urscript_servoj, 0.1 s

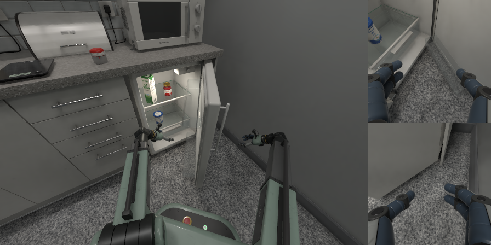R joints 19 79 266 47 -77 -2, 766 -237 365, 33 64 -69, 89 -46 0, 54, tips 0 -36 146, 12 35 147, -12 35 147. L joints 26 83 33 39 -55 29, 615 311 430, 66 -24 -71, -33 -94 1, 99, tips 0 59 145, 12 -58 147, -12 -58 147. Torso joints 151. Camera 41 22 1129, 72 19 -67, 26 -97 0
servoj([0.3380, 1.3857, 0.266, 0.8210, -1.3460, -0.0410]) # right
rq_move(145) # right
set_thumb([0.000, -0.036, 0.146]) # right
set_index([0.012, 0.035, 0.147]) # right
set_middle([-0.012, 0.035, 0.147]) # right
servoj([0.4599, 1.4421, 0.033, 0.6729, -0.9584, 0.5140]) # left
rq_move(54) # left
set_thumb([0.000, 0.059, 0.145]) # left
set_index([0.012, -0.058, 0.147]) # left
set_middle([-0.012, -0.058, 0.147]) # left
set_torso([0.151])

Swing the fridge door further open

rq_move(144) # right
set_thumb([0.000, -0.037, 0.146]) # right
rq_move(53) # left
set_index([0.012, -0.058, 0.146]) # left
set_middle([-0.012, -0.058, 0.146]) # left
set_torso([0.129])
